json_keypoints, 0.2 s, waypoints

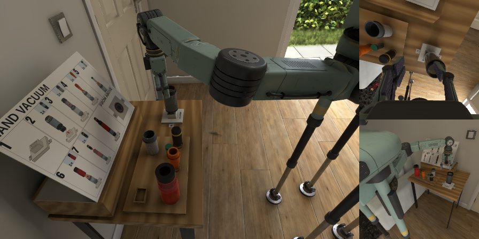R 711 -302 198, 0 0 -100, -1 -100 0, 68. Base. Camera 742 353 618, -10 -74 -67, -98 20 -8
{"arm": {"points": [711.1, -302.0, 318.4, 711.3, -257.4, 198.6, 710.3, -345.8, 198.3]}, "base": [0.0, 0.0, 0.000]}

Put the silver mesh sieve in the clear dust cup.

{"arm": {"points": [758.6, -219.7, 298.4, 759.2, -175.4, 178.5, 757.6, -263.7, 178.4]}, "base": [-0.2, 0.1, 0.000]}
